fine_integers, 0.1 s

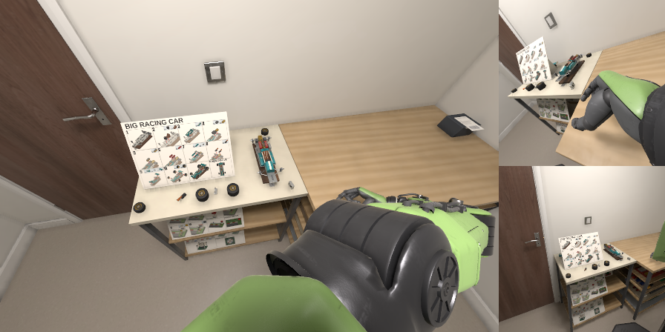R 136 -532 74, 34 77 -54, 92 -39 2, 27, tips 15 18 124, 15 76 125, 6 44 74, -10 40 66. Base. Head -38 52. Camera 109 -46 734, 49 -38 -79, -61 -79 0
13617,-53206,7404,-19797,-13238,-10923,2703,1494,1762,12437,1502,7577,12517,621,4354,7383,-975,4043,6581,0,0,0,-6619,9086

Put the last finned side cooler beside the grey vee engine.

17644,-54183,6412,-20639,-13848,-9719,2858,1499,1633,12436,1502,7689,12516,620,4311,7350,-976,4041,6589,-5,0,-3,-6615,9086
